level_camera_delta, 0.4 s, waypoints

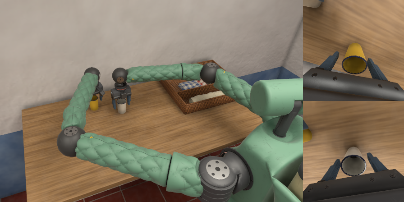R -145 966 1152, 0 100 0, 88 0 48, 81. L -319 965 1182, -10 99 14, -83 -1 -56, 86. Base. Camera 1019, 2 63 78, 100 -4 0

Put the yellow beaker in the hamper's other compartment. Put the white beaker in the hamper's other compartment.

R500505500500500500497 L500504500500500500494 B500500500
